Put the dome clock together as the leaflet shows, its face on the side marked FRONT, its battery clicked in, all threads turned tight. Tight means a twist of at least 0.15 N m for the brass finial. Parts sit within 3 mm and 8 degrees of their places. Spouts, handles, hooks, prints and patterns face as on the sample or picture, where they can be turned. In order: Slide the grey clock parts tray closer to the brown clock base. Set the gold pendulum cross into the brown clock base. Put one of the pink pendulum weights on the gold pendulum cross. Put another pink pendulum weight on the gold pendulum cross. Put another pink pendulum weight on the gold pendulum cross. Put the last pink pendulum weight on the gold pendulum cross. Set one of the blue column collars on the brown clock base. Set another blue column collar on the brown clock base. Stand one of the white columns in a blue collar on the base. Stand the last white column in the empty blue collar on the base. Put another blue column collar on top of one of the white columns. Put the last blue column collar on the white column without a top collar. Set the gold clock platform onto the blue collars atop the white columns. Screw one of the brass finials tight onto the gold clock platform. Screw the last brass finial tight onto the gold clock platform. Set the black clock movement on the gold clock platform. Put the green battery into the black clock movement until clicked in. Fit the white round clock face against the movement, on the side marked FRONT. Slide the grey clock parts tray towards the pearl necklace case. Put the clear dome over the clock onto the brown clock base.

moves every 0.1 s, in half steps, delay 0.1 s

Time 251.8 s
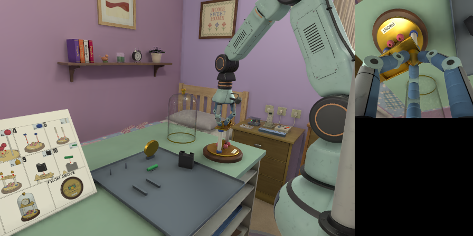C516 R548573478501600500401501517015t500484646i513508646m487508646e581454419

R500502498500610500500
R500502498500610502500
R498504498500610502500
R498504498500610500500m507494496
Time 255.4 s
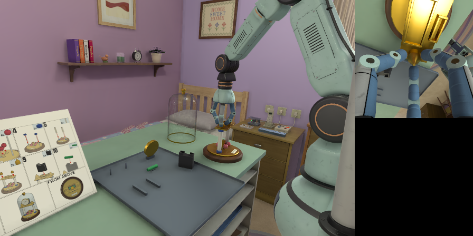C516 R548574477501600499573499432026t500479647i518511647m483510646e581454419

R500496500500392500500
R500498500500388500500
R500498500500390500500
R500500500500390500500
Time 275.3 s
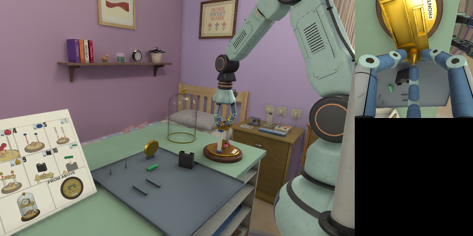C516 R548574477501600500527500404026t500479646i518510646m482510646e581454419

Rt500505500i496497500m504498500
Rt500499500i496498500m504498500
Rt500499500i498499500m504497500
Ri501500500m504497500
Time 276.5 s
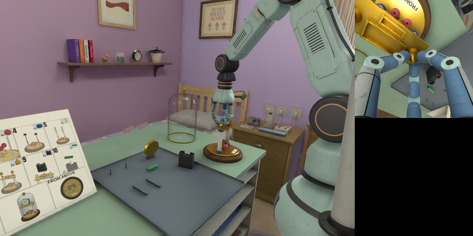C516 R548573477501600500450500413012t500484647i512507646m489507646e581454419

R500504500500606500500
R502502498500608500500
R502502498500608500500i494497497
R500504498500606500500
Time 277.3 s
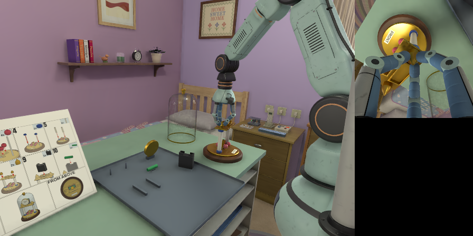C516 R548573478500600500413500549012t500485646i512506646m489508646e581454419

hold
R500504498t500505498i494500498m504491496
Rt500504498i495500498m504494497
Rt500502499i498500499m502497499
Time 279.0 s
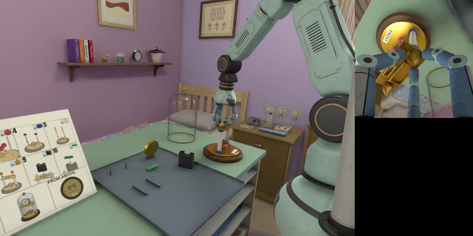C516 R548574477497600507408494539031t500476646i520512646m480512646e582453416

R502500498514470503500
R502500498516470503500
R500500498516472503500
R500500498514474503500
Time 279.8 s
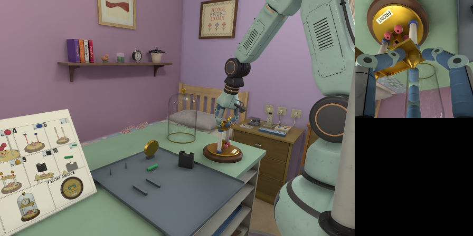C516 R549575477489597521401488506031t500476646i520512646m480512646e585450411

hold
hold
Rt500503500i497498500m502499500
Rt500504500i496498500m503498500
Rt500504500i496498500m503498500
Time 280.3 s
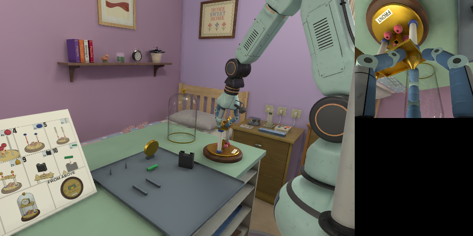C516 R549575477489597521401487505029t500478646i519511647m480512646e585450411

Rt500504500i496497500m503498500
Rt500504500i496497500m503498500
Rt500499500i496497500m503498500
Ri495498500m504498500
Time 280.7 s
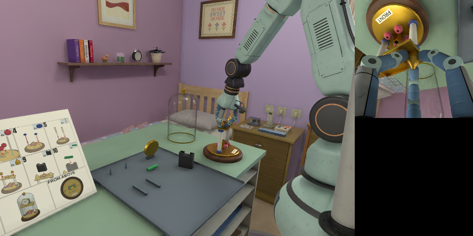C516 R549575477489597521401487505021t500480647i514508647m484509647e585450411

Rt500504499i496498498m503498499
Rt500514495i485492491m514492492
Rt500522489i476486482m523487484
Rt500524487i472484479m527484480
Rt500522487
Rt500518491i478487485m521487486
R500500500500512500500t500515492i481489487m518489488
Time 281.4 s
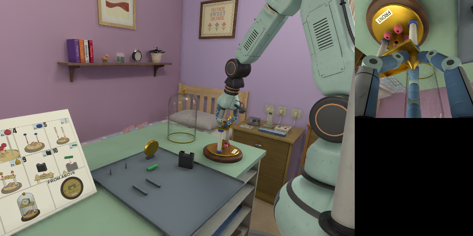C516 R549575477489597521401487505016t500483646i513507646m486508645e585450411

R498500500500530500500
R498500500500538500500i480489487
R498500500500538500500
R498500500500540500500
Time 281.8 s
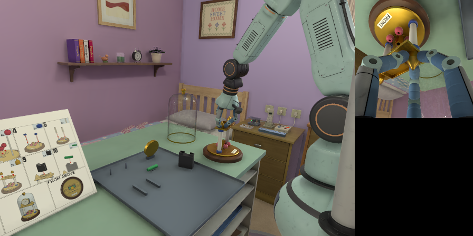C516 R548575477493597523403488523016t500483646i513507646m486509645e584450411

R498500500500540500500t500517491i478489486m518487488
R498500500500540502500t500518491i477489485m520487487
R498500500500540502500t500520489i474488482m522485484
R498498500498540500500t500522488i472486480m524483482
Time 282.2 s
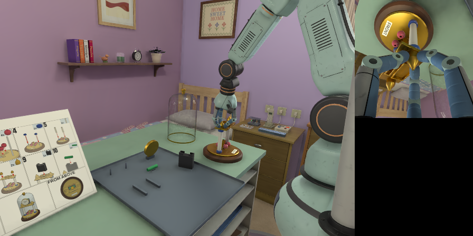C516 R548575477501597524416487553016t500483646i513507646m487510645e582451412

R498500500498538500500
R500500500500538500500i471488480
R500500500500540500500m523481482
R498500500500540500500
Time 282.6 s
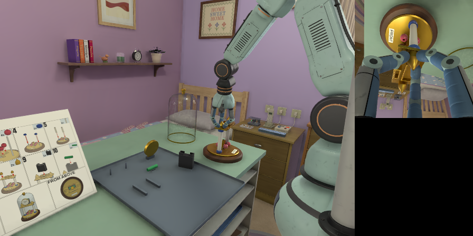C516 R548575477507597523432488573016t500484646i514505646m488511645e580452413

R498500502500538500500
R500500502500540500500t500521488i470490480m522479482
R500500502500540500500i470492481m522478482
R500500502500540500500
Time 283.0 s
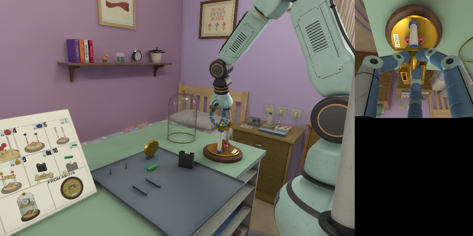C516 R548575477515597519460488591015t500484645i514504646m488512645e577454415

R500500502500540502500i469494480m521476481
R500500502500538502500
R502500502500538500500
R502500500500530500500i468496480m520475481
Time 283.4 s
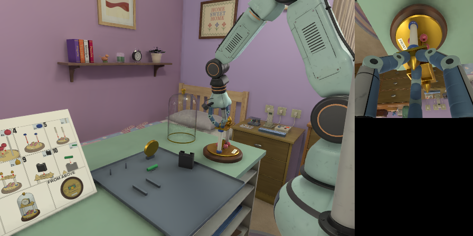C516 R548575477518597514485488598015t500485645i514504646m488512645e576455417

R502500500500520500500
R502500500500516500500
R502500500500514500500i467497480m520473480
R502500500500514500500
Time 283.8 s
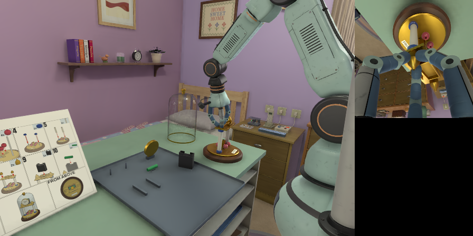C516 R547575477521597511504488599013t500486644i512504645m488512645e575456418

R506504499500514498500t501516491i472499484m519473481
R506504499500522498500
R506504499500532498500t501516491i472500484m520473480
R506504499498530500500
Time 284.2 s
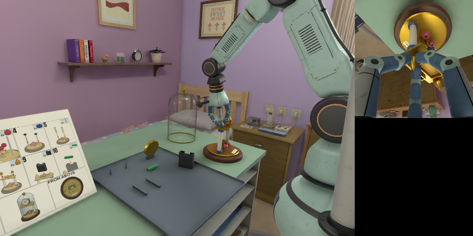C516 R547575477522597508518488598011t500487644i510505645m488512646e574457420

R506504499498522500500t501516491m519472479
R507504497500516498500t501516491i474499485m518472480
R507504495500514498500
R507504495498514498500t501516491i477497486m517472481
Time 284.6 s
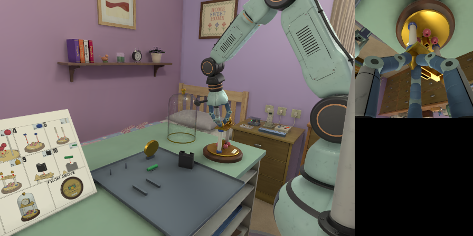C516 R547575478523597505531488594011t500487644i507508644m488512646e574457421

R505504497498514498500t501516491i482491488
R505504497500514498500
R505504495500514500500
R505504495498514500500i483491489
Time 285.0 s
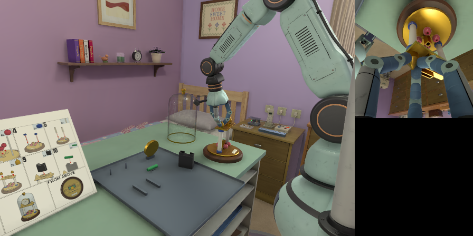C516 R547575478523597502540488591012t500487644i504512644m488512646e573458422

R500500500500496500500
hold
Rt500517490i485491490m517472480
hold
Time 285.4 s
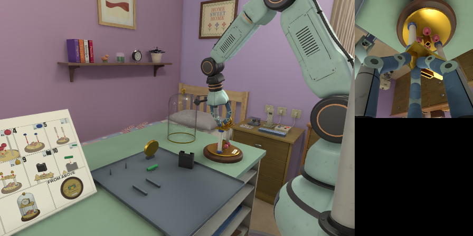C516 R547574478522597502541488591011t500487644i504511644m488511646e574458422

R500500500500502498500i487490490
R500500498500498498500t500512494i491493494m514481487
R500500498496488497500t500503499i498499499m503495498
R500500500496482499500t500499500i501501500m499501500
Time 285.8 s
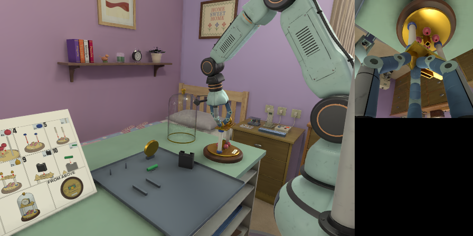C516 R547574478523597502540488591012t500487644i504511644m488511646e573458421

R500500500498488500500t500496500i503502500m497502500
Rt500494500i509504501m495502500
Rt500491502i513502502m493501500
Rt500492502i513500502m494500500
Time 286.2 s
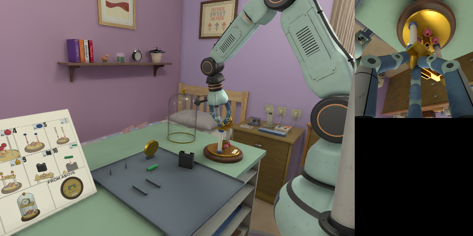C516 R547574478523597502532490594021t500481644i508514644m484513646e573458421

Rt500496502
Ri505499501m499499500
R500500500500498500500i501498500m500499500
R500500500498492500500t500504498i496495498m505496498
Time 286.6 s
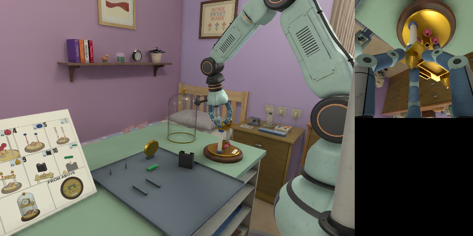C516 R547574478523597503532490594031t500476646i519513646m479513646e573458421

R500500500498486502500t500501500i500499500m500499500
R502500498497478504500i502501501m499500501
R502500498497472504500
R500500500497468504500i502501501m499501501
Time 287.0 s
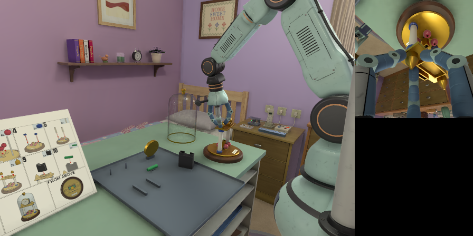C516 R547574478522598503522492597028t500477646i518511646m481511646e574457421

R502500498497466505500
R502498498499466506500
R502498498499464504500
R502500498497464504500
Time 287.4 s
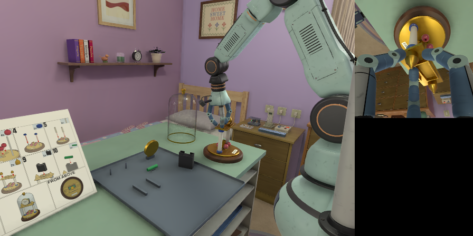C516 R548574478516598507494494600031t500477646i520512647m480512647e577455418

R500500500497464504500
R500500498500464502500
R502498498502466502500
R502498498502464502500
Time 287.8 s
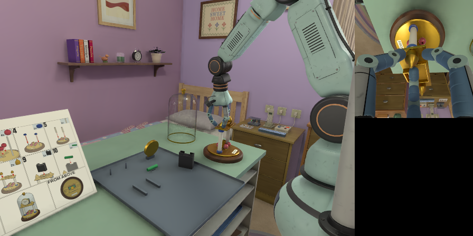C516 R548574477511599510467495594031t500477646i520512647m480512647e578454417

R502500498500464502500
R500500500500466502500
R500500500502466502500
R502498498502464502500
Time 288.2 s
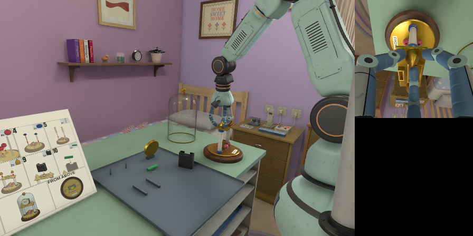C516 R548574477507599512445494584031t500477646i520512647m480512647e580453415

R502498498502464500500
R502500498504464501500
R500500498504464501500
R500498498504464501500
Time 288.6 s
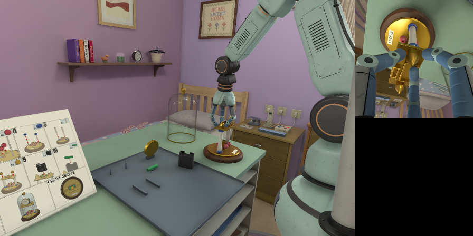C516 R548574477502599515425492566031t500477646i520512647m480512647e582452414

R502500498504464501500
R502500498504464501500
R502500498504464499500
R502498500506466499500
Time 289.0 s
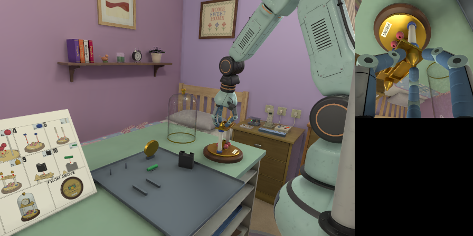C516 R548574477497598518410489542031t500477646i520512647m480512647e583451412

R500498500506466499500
R502500498506468499500
R502504498504472499500
R500508500504480499500
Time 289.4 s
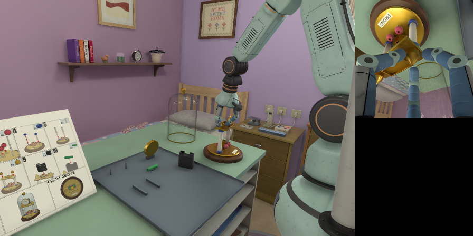C516 R549574477492597521402489514031t500477646i520512647m480512647e585450410

R500510500502488498500
R500506500502494500500
hold
hold
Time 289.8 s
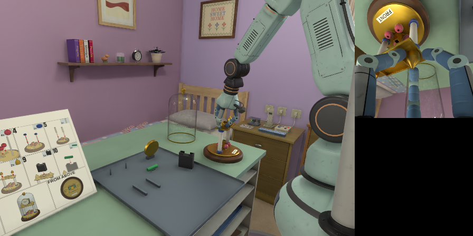C516 R549575477490597522401489506031t500477646i520512647m480512647e585450411

Rt500502500i498499500m502499500
Rt500505500i496497500m504497500
Ri496497500m504497500
R498498500t500505500i495497500m505497500
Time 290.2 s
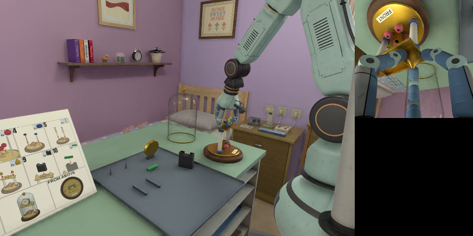C516 R549575477490597522401489506025t500479647i518510647m482510647e585450411

Rt500499500i495498500m505497500
Ri495498500m505498500
Ri499500499m505497499
Rt500510496i492495495m508496495
Rt500519492i481489488m518490488
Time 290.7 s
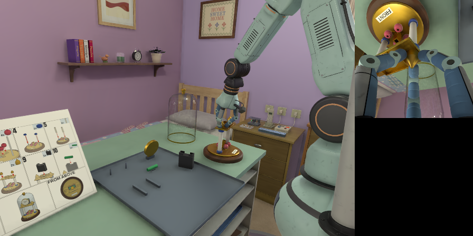C516 R548575477490597522401489506019t500479647i514508647m487507647e585450411

Rt500523489i476486484m523487484
R500500500t500519492i480488488m518489488
Rm518488488
Ri482488488
R500500502500512500500t500518491i481488488m519488487
R498500500500528500500t500521489i479486485m522486484
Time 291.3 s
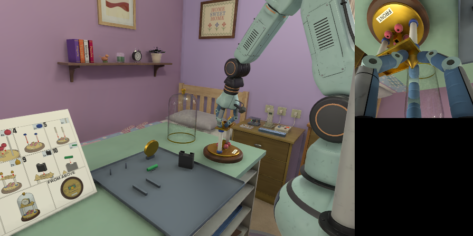C516 R549575477490597522401489507016t500481647i512507646m488508646e585450411

R498502500500538500500t500522488i477485483m522485483
R498502500500540500500t500524486i474485481m524483481
R498502500500540500500m522482481
R498502500500540502500t500522488i475488483m519482484
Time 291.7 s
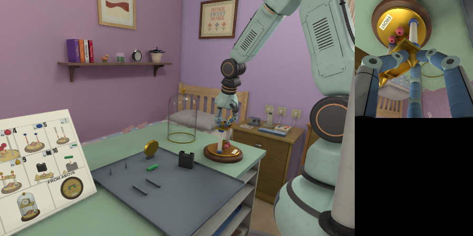C516 R548574477497597524406489533014t500483646i513505645m491509645e584450411

R498504500500532502500t500516492i480492488m514483488
R498504500502520500500t500511495i485496493m508484492
R498504500502514500500t500507497i490500496m503486495
R498504500500514500500t500504499i494504499m500490498
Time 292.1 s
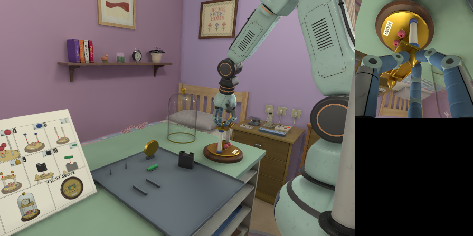C516 R548574477502597525416488552013t500483646i513504645m491510645e582451411

R500504500500514500500
R500506500500514500500
R500506500500514500500i497500499
R500506500500514502500t500506498
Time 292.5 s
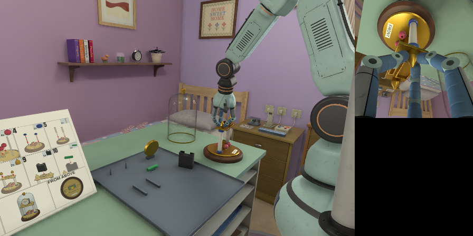C516 R548574477505597524421489561014t500482646i510508645m490509646e581451411

R500506500500514502500
R500506500500514500500
R500506500500514500500
R500506500500514500500
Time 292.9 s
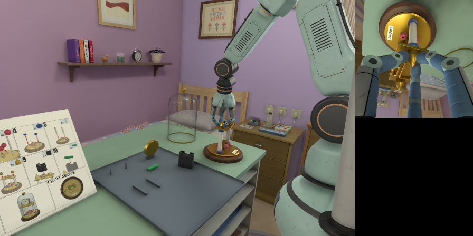C516 R548574477506597524427488567013t500482646i510507645m490509646e581451411

R500506500498522500500
R500506500498532500500
R500506502500538500500
R500506502500540500500i498500500m502491497
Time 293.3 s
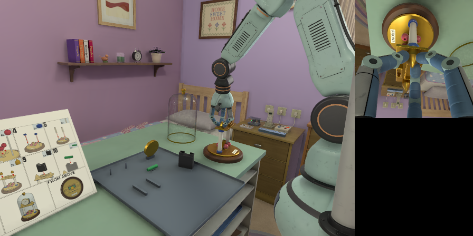C516 R548574477511597522441488580013t500483646i511506644m489509646e579452412

R500506500500540500500
R500506500500540500500
R500506500500540502500
R500506500500540502500
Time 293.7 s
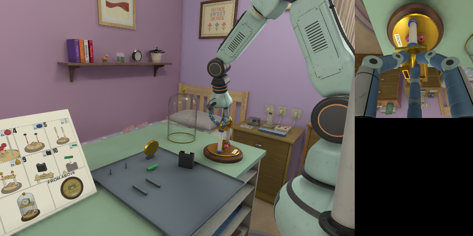C516 R548574477517597519467488594013t500483646i511506645m489509646e577454414

R500506500500540500500
R500506500500540500500
R500506500500540500500
R500506500500540500500
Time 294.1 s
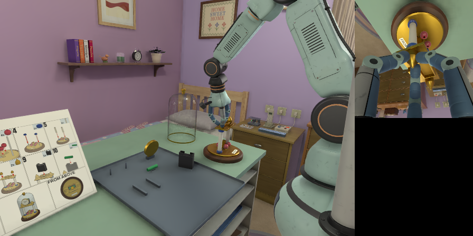C516 R548574477521597513496487599013t500484646i511506645m489510646e575455417

R500506500498540500500
R500506500498540500500
R500506500500540500500
R502506500500540500500i498502499m503489496
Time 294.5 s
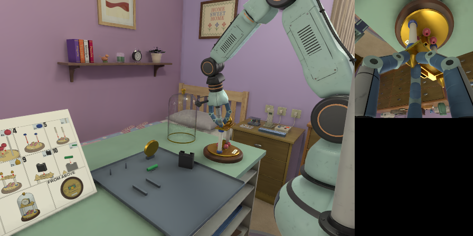C516 R548574478525597506529487595013t500484646i511506645m489511646e573457420

R502506498500540502500
R500506498500538502500
R500506498500528500500
hold
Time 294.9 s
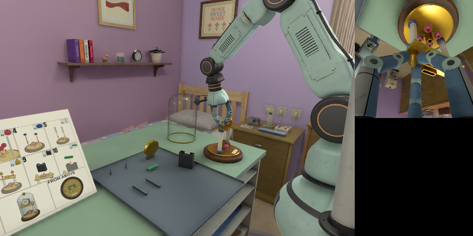C516 R548574478525597500551487585013t500484646i511508645m490511645e573458422

hold
R500500500
hold
hold
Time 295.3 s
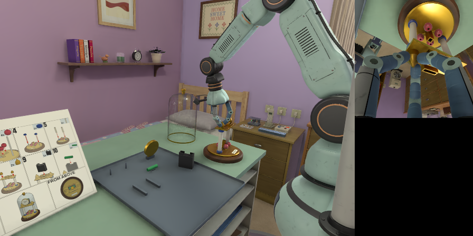C516 R548574478525597499553487584013t500484646i510508645m489509645e573459422

Ri498498500m502491498
hold
R500500500
hold
Ri499499500m503491497
hold
R498504498498496500500t500503499i500499500m502495498
R498506498496486499500t500501500i500500499m501500500
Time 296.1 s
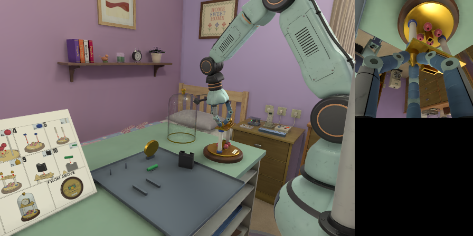C516 R548574478525597499553487584013t500484646i510508646m488507646e573459422

R498508498496482501500t500498500i501501500m499502500
R498508498496488501500t500496500i504502500m497502500
Rt500492501i509503501m494503500
Rt500492501i511503501m493503500
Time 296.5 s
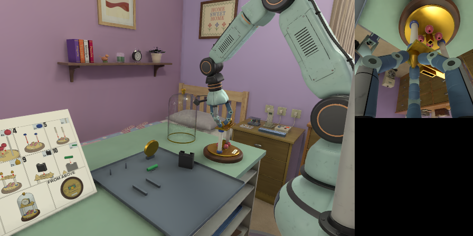C516 R548574477525597499545490589019t500482646i512510645m485510646e573459423

Rt500496500i510503501m494503500
Rt500499500i504501501m497501501
hold
R500500500500498500500t500501500i498499500m501499500
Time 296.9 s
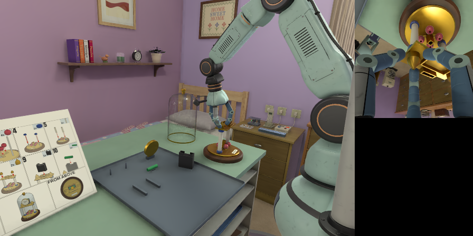C516 R548575477525597498545490589033t500476646i521513647m478512647e573459423

R500500500500492500500i499499500
R500500500500486502500
R502500498497478504500
R502500498497472505500
